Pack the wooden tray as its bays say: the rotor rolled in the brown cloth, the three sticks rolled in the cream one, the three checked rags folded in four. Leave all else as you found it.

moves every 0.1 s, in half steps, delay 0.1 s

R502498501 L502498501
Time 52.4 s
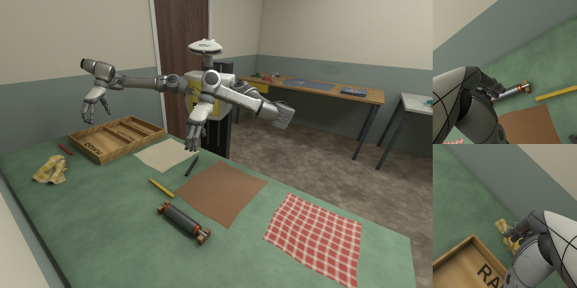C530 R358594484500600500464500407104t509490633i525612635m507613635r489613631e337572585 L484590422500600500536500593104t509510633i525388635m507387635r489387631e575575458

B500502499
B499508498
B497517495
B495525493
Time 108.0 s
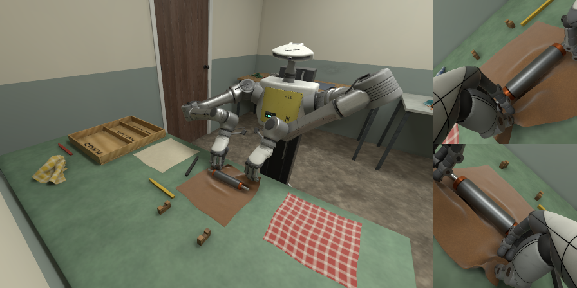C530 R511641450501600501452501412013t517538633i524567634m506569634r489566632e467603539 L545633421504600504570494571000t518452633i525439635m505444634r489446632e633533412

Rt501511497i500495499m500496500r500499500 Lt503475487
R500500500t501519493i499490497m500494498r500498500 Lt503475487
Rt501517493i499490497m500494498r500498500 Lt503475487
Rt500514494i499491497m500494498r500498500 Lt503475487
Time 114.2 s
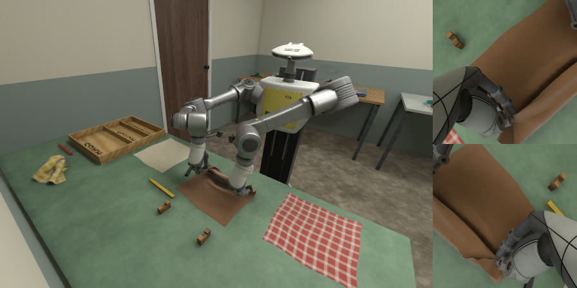C530 R493630432528582550461557428000t519549632i524562635m506561635r489557632e477588510 L531630400540582541558443558000t518452633i527440635m506444635r489447632e606540418

Rt502522489 Lt503474487
Rt502522489 Lt503474487
R498500496t502522489 L498500496t503474487
R495500491t502522489 L495500494t503474487
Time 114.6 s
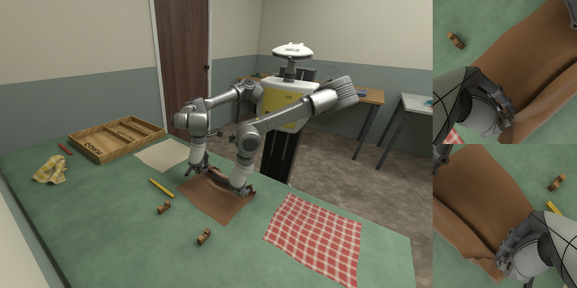C530 R493630432527582550460557428000t519549632i524562635m506561635r489557632e477588510 L531629400540582541558443558000t518452633i527440635m506444635r489447632e606540418

R490500487t502522489 L493502490t503474487
R490500487500500500500t502522489 L493504487t503474487
R490502487t502522489 L493504487t503474487
R491504488t502522489 L493504490t503474487
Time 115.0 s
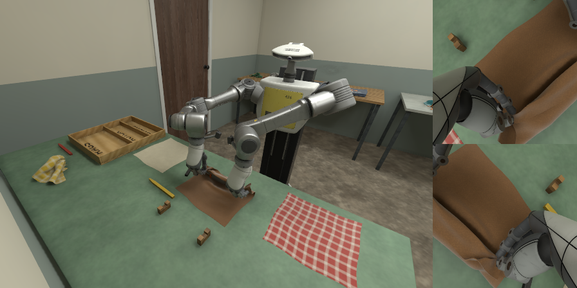C530 R491630429527582550460557428000t519549632i524562635m506561635r489557632e479587508 L530630397540582541558443558000t518452633i528440635m506444635r489447632e604542418

R491504488t502522489 L493502490t503474487
R491502488t502522489 L493504490t503474487
R491502488t502522489 L490504487t503474487
R491506485t502522489 L490506487t503474487
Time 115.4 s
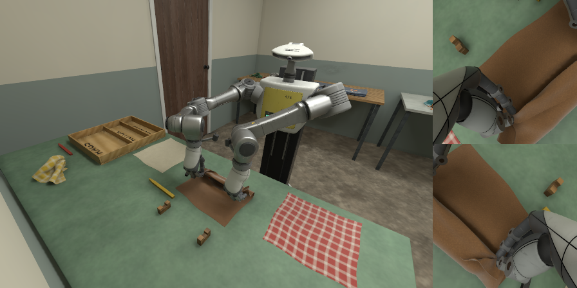C530 R489632426528582550460557428000t519549632i524562635m506561635r489557632e481586505 L528631394540582541558443558000t518452633i528440635m506444635r489447632e602546418

R493508487t502522489 L491506488t503474487
R493508490t502522489 L494508488t503474487
R495508494t502522489 L496512495t503474487
R498510499t502522489 L500512500t503474487
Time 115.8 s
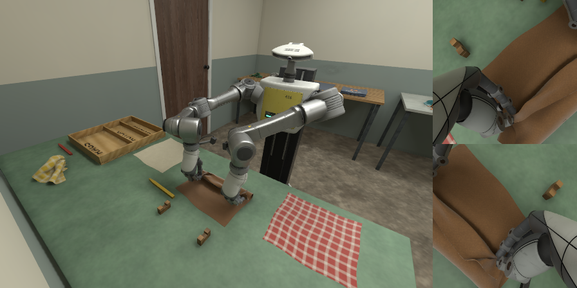C530 R487633423528582550461557428000t519549632i524562635m506561635r489557632e483585503 L525633391540582541558443558000t518452633i528440635m506444635r489447632e599550419

R502514501t502522489 L502514501t503474487
R502516501t502522489 L503516502t503474487
R502512501t502522489 L503512502t503474487
Rt502522489 Lt503474487
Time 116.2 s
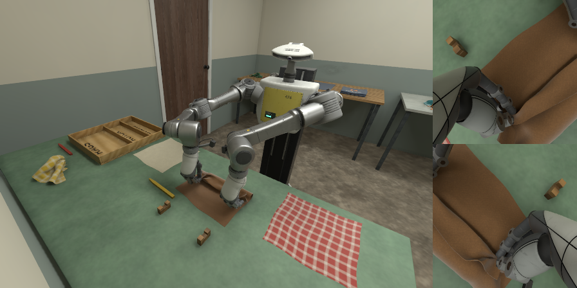C530 R486637422527582550461557428000t519549632i524562635m506561635r489557632e484586502 L525637391540582541558443558000t518452633i528440635m506444635r489447632e598552419

Rt502522489 L502498501500500500500t503474487
Rt502522489 Lt503474487
Rt502522489 Lt503474487
Rt502522489 Lt503474487
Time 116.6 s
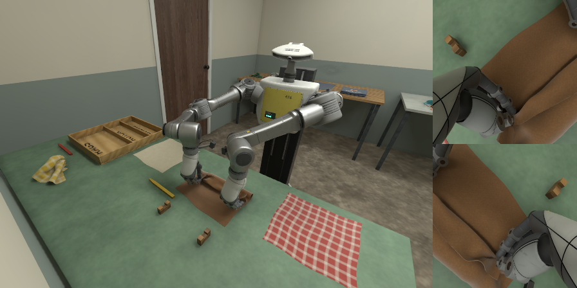C530 R486637422527582550460557428000t519549632i524562635m506561635r489557632e484587502 L525637391540582541558443558000t518452633i528440635m506444635r489447632e598553419

Rt501517492i499486495m500493497 L503498502t502480490i495514494m500506497r500498500
R503496502t500504498i500492498m500496499r500502500 Lt500493497i496507497m500501499r500495500
Rt498493502i500498500m500499500r500504500 Lt499505501i498501499m500496500r500492500
Rt498491503i500500501m500500501 Lt499508502i499500500m500495501r500493500
R500498503t498492503 Lt498509502i499500500m501495501
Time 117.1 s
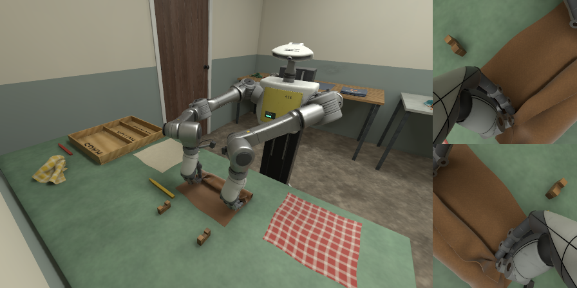C530 R486637422527582550460557428000t518545633i525560635m506561635r489560631e484587502 L525637391540582541558443558000t518454633i525440635m506441635r489441632e598553419

Rt499494501i500502500m500501500r500502500 Lt499505501m501498500
Ri500502500m500502500r500503500 L503496502t500503500i500497500m500498500r500498500
R503496502t500499500i500502500r500502500
Ri500501500m500501500 Li500498500
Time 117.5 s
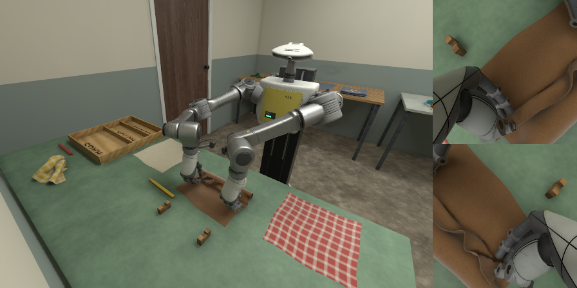C530 R486637423527582550460557428009t516537635i525562636m506563636r489563631e483587502 L525637391540582541558443558008t517461635i525438635m507438635r489438632e598553419

Rt500501500 Lr500499500
Rt500498500i500502500m500502500r500502500 L503498502t500502500i500498500m500498500r500497500
hold
R503496502i500502500 L503496502
Rt500501500i500500499m500499500
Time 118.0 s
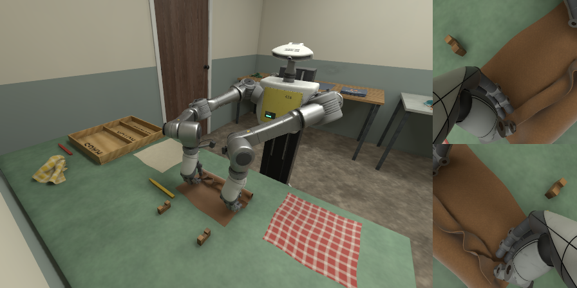C530 R486637423527582550460557428012t516536635i525564636m506565636r489565632e483587502 L525637391540582541558443558012t516463634i525435635m506436635r489435632e598553419

Rt500498500i500503500m500502500r500503500 Lt500502500i500498500m500497500r500498500
hold
Rr500502500 L503498502t500502500i500498500
Rm500501500
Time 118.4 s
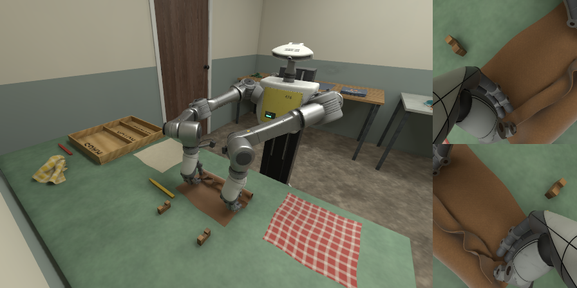C530 R486637423527582550460557428016t516535635i525567635m506566636r489568632e483587502 L525637391540582541558443558016t516465634i525434635m506433635r489433632e598552419

hold
Ri500499500r500499500
Rt500498500i500502500m500503500r500502500 Lt500502500i500498500m500498500r500498500e485506506
R503496502 L503496502
Rm500502500
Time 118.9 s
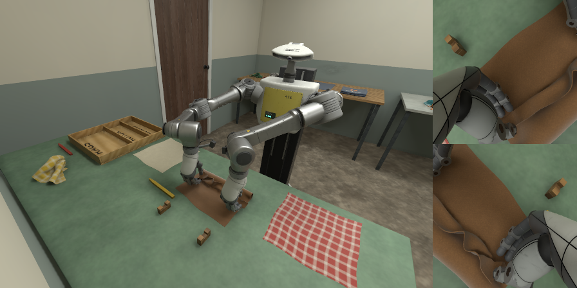C530 R486637423527582550460557428019t516533635i525568636m506569636r489569632e483587502 L525637391540582541558443558020t516467634i525432635m506431636r489431632e598552419

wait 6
L502498504
hold
L503498502
hold
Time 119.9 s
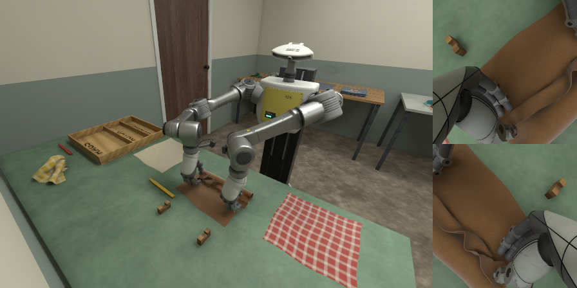C530 R486636423527582550460557428021t515532635i525569636m507570636r489570632e483587503 L525637392540582541558443558021t515468634i525431635m506430636r489430632e598551419

hold
R495490496496500502500m500499500 L498488496498500503500
R489482491492500504500m500500499 L494480488494500505500t500501500i500499500m500499500r500499500
R490474493491500505500t500497500i500503500m500502500r500503500e501498498 L496474489491500508500t500503500i500497500m500497500r500497500
R495472496491500505500t500499500i500501500m500501500r500501500e499500502 L500474493491500508500t500501500i500499500m500499500r500499500
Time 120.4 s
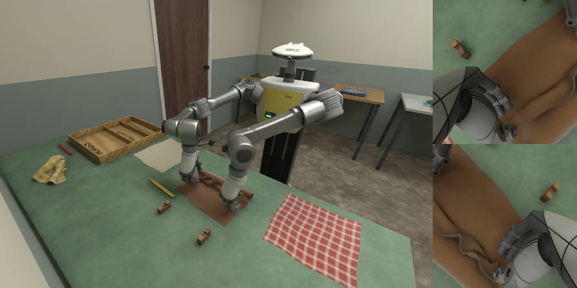C530 R485634421526584547459554426021t515532635i525570636m506569635r489570632e483585503 L524634390538584538559446560023t515468634i525430635m506430636r489430632e598550419

R504470501485502509500t500497499i500503500m500503500r500503500e486498515 L509470495489504511500t500503500i500498500m500498500r500498500
R509464505480504513500t500499500i500500499m500501500r500500499 L515466497485508516500t500501500m500499500
R517460511477504513500t500497500i500502500m500503500r500502500 L526460495485508519500t500502500i500498500m500498500r500497500
R525456517475504513500m500501500 L536458495484508521500m500499500r500499500
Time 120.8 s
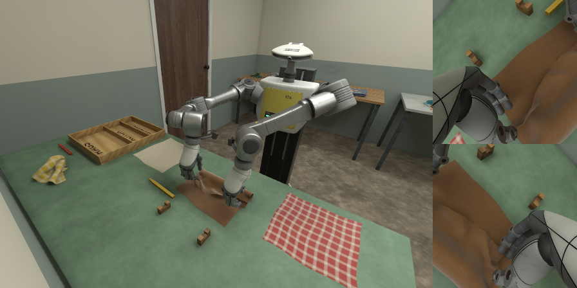C530 R485628421520591536455541421026t515529634i525572635m507572635r489572631e479585507 L525628388531591529566458562027t515471634i525428635m506428636r489427632e605542418

R528456519476504514500t500498500i500503501m500502500r500503500 L543460493483510519500t500502500i500498500m500498500r500498500
R531458522477504513500i500501500m500501500r500501500 L548464494484510518500t500501500i500499500m500499500r500499500e568454494
R531462522477504513500t500499500i500501500m500502500r500501500 L549470495487510517500t500502500i500499500m500499500e566462496
R533468523477504513500m500501500 L550476498489512517500t500501500i500499500
